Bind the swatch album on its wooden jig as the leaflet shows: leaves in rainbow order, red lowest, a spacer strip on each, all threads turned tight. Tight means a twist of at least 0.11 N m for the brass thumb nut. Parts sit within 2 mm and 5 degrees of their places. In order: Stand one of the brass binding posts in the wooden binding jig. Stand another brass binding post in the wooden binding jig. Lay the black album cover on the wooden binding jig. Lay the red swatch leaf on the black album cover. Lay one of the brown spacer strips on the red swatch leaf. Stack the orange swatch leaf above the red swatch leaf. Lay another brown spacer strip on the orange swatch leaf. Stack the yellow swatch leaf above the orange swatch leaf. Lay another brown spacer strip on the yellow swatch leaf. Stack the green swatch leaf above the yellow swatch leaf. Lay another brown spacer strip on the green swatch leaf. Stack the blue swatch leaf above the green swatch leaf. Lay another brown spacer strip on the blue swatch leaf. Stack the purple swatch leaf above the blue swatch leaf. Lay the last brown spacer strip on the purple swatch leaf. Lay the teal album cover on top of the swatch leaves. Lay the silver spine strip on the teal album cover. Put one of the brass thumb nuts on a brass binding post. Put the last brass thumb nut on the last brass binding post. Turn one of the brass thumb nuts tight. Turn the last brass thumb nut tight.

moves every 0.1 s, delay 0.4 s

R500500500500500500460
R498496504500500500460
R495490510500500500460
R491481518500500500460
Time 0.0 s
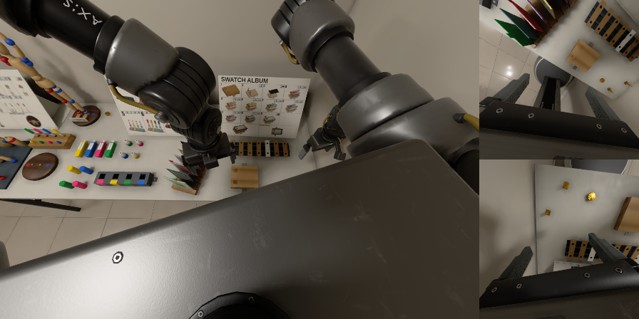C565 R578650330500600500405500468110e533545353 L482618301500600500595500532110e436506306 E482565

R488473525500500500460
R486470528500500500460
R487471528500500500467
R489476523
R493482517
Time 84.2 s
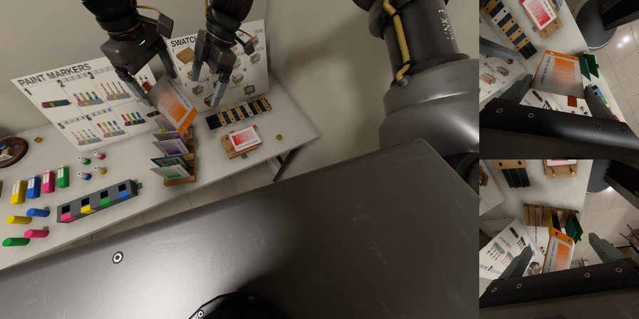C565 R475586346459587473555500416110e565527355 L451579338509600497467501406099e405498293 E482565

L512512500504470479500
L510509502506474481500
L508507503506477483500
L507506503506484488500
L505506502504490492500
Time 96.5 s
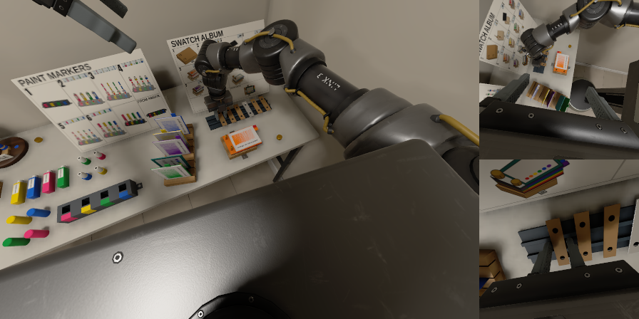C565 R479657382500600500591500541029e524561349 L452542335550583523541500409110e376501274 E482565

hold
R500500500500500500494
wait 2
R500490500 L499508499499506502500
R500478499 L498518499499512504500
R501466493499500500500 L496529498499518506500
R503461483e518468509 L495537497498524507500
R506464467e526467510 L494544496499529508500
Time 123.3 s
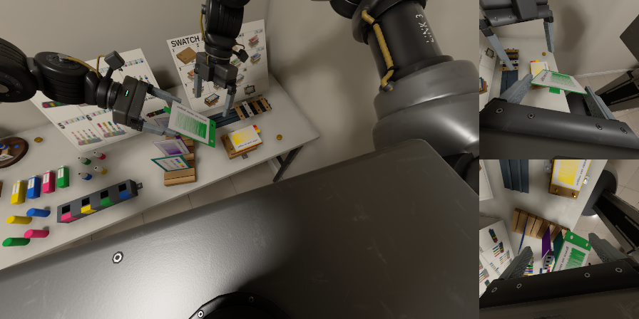C565 R478596345473592470574500433110e557530356 L460589326584554509511500401099e360549273 E482565

R499498501499502501500 L501502509503488495500
L501501504502494498500
L501500501
hold
hold
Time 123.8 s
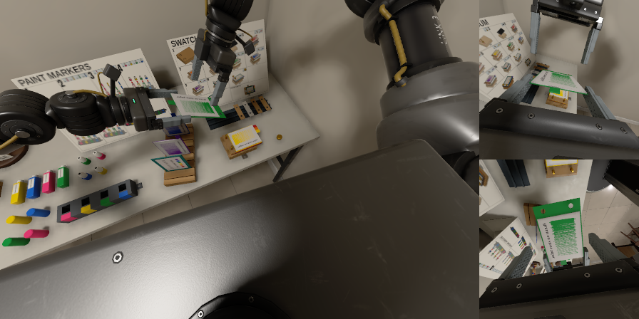C565 R475586346459587473554500416110e565530356 L461590337580535548552500414099e356564265 E482565

hold
R496507498
R493514495500500501500
R491518494e494510502
R491518494e494509502
R492515494
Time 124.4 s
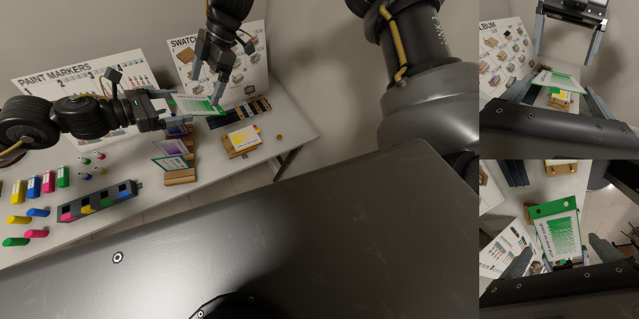C565 R475586346459587473554500416110e565530356 L461590337579534551554500416099e356566264 E482565

R494511496
R497507498
R499502499
hold
hold
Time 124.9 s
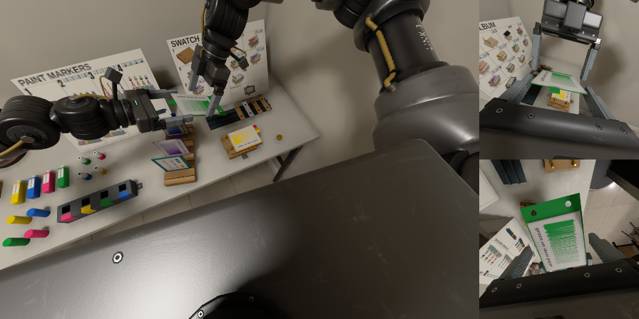C565 R471595343458587473554500416110e562535357 L461590337579534551554500416099e356566264 E482565

R500500500500500500494
hold
hold
R500500500500500500494
R500499500500500500494
R500499500500500500494
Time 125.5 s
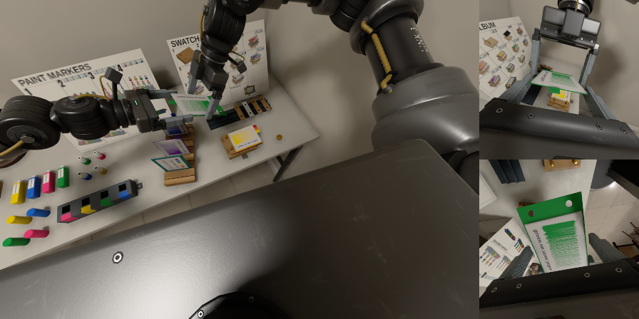C565 R470596343458586473554500416110e561536357 L461590337579534551554500416099e356566264 E482565

hold
R500500500500500500494
R500500500500500500494
hold
hold
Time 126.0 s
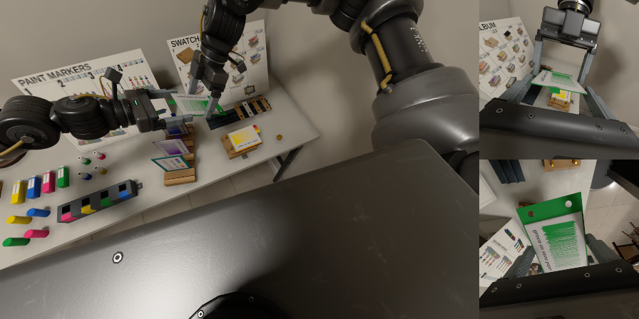C565 R470596343458587473554500416099e561536357 L461590337579534551555500416099e356566264 E482565

L500500500500500500511
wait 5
L497498497
L490495493
R501500499500497500500 L483488489
R503502497501491500500 L480480487
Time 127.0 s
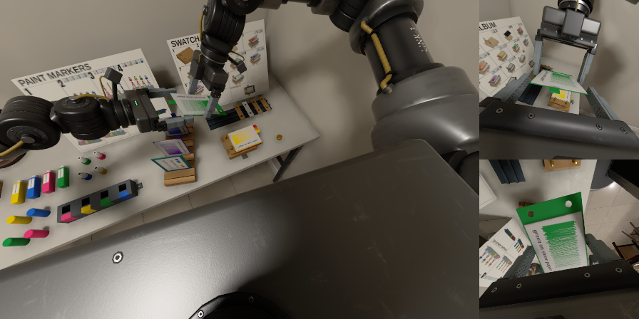C565 R470596343458587473554500416099e561536357 L461590337579534551555500416110e356566264 E482565

R506505496502484499500 L485467490500501500500
R509507496502477497500 L493453496
R511509497503471497500 L499445499
R513510498504467497500 L501442500499501501500e500461504
R515511499505465497500 L501441500e502459504
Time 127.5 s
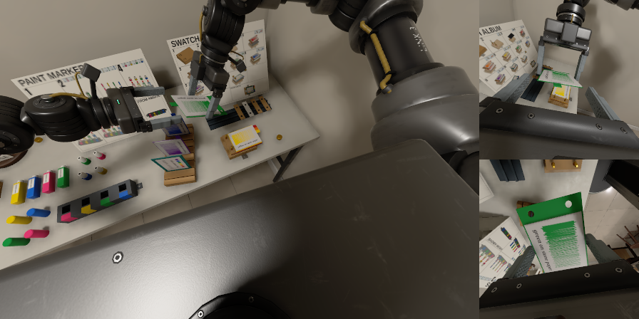C565 R471597342461587470562500421099e560536357 L455584333579534551555500416110e352562258 E482565

R515512499506464497500 L501440500499501502500
R515514500507464498500e472476489 L501441500499503503500
R516515502507463499500e473475487 L501443501497504505500
R516515504507463500500e477480488 L501456503495506508500
R515516504506465501500e481486490 L502482505494509512500
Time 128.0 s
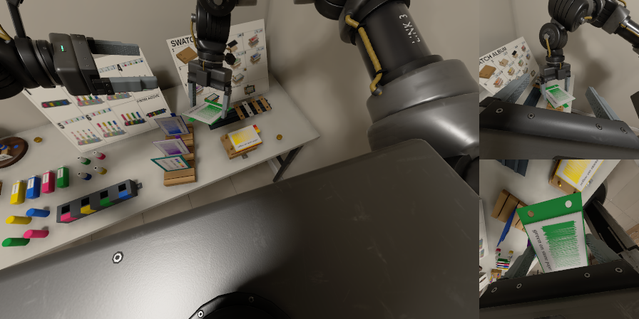C565 R477602341486591460594500467099e549530355 L454554332579535550553500415110e351544257 E482565

R515518505506464502500e486494494 L503499506494510513500
R515519506506464503500e491499497 L503502506495508511500
R515520506506464503500 L502500504497505507500
R514521505506464504500
R513521504505464505500
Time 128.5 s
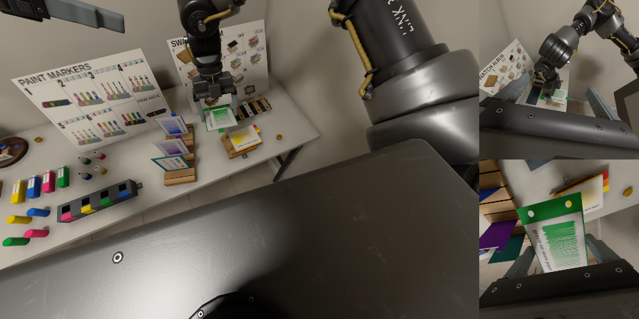C565 R485611343510595471594500533099e536519349 L454534334578550537543500410110e358524263 E482565

R513522504504465506500
R514523505503465506500
R515524506502465506500
R515524505501464507500
R515523503501464507500e523518511
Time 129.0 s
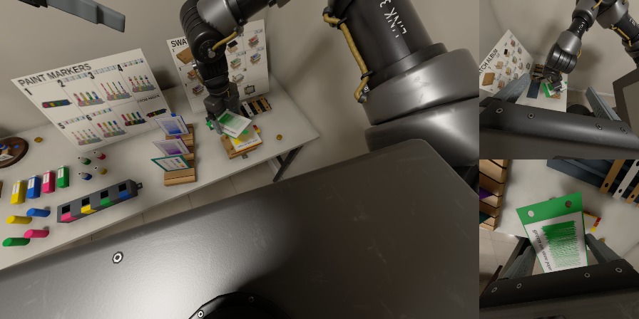C565 R493622346516598490553500585099e533519348 L455534335576558531537500407110e363518268 E482565

R515522502500466507500e527523512
R514519501499470506500e527520510
R512516501499476504500e523519508
R508513500499484503500e518518506
R505509499499491501500e511512504
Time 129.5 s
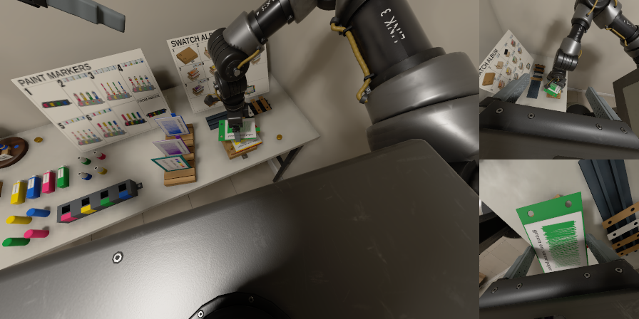C565 R500635348507600501490500599099e541524352 L455534335576558531538500407110e363518268 E482565

R502504499500496501500
hold
hold
hold
R500501500500501499500
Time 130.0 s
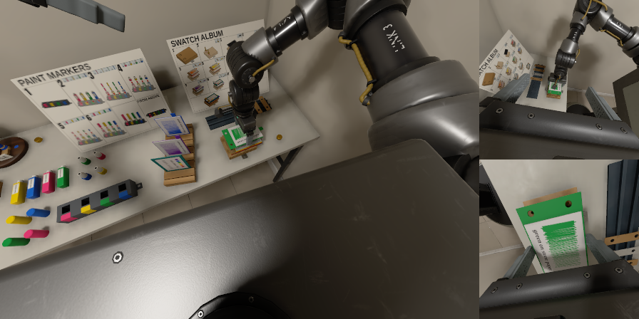C565 R505642348501600500458500591099e552534356 L455534335576558531538500407110e363518268 E482565

R499503500
R499505499
R500505500e501508501
R500505500e504512502
R500507500e503514502
R500509500e500512501
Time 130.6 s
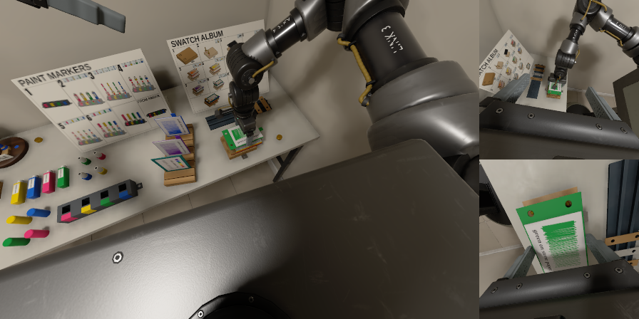C565 R505643348501600500459500591099e551535356 L455534335576558531538500407110e363518268 E482565

R500511500
R500510499
R500508500
R500505500
hold
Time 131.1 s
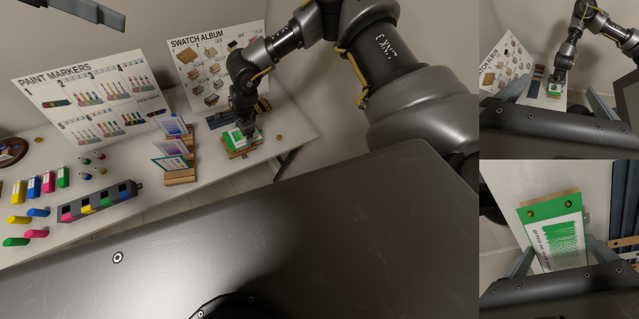C565 R505646348501600500459500591099e552540357 L455534335576558531538500407110e363518268 E482565

hold
hold
R500500500500500500511
hold
hold
